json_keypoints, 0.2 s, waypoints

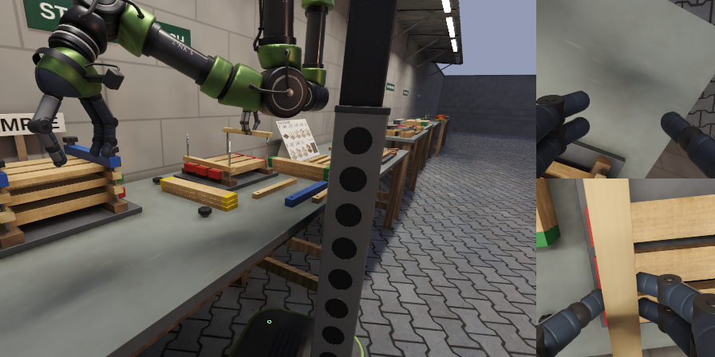R 367 -391 202, 1 3 -100, 29 96 4, 19, tips 0 -22 145, 12 14 147, -12 14 147. L 295 476 257, 0 0 -100, -8 100 0, 57, tips 0 37 145, 12 -37 147, -12 -36 147. Base. Camera -137 799 354, 31 -91 -28, -94 -34 4
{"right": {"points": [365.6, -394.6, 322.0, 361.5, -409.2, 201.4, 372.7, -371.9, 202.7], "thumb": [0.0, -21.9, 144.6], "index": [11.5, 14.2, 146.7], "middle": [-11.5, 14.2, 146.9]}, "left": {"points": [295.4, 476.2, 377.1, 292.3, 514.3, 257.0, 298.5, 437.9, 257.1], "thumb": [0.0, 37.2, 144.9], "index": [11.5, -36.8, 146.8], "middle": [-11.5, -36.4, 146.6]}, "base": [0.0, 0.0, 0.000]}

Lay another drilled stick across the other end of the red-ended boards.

{"right": {"points": [365.7, -394.8, 313.9, 363.9, -402.4, 193.6, 370.8, -379.4, 194.4], "thumb": [0.0, -1.8, 136.5], "index": [11.5, -2.9, 139.8], "middle": [-11.5, -3.7, 138.9]}, "left": {"points": [295.3, 476.3, 377.1, 292.3, 514.2, 257.0, 298.4, 438.0, 257.1], "thumb": [0.0, 37.4, 144.9], "index": [11.5, -36.0, 146.7], "middle": [-11.5, -35.8, 146.4]}, "base": [0.0, 0.1, 0.000]}
